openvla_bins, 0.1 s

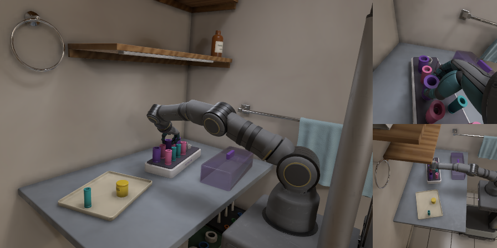R -85 83 1162, -29 72 63, 89 -3 46, 30, tips 13 17 105, 17 60 105, 3 59 105. Base. Camera 466, 6 -97 -23

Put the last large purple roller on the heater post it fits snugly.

128 129 129 128 128 128 93 128 125 128 128 130 128 128 130 128 128 128 128
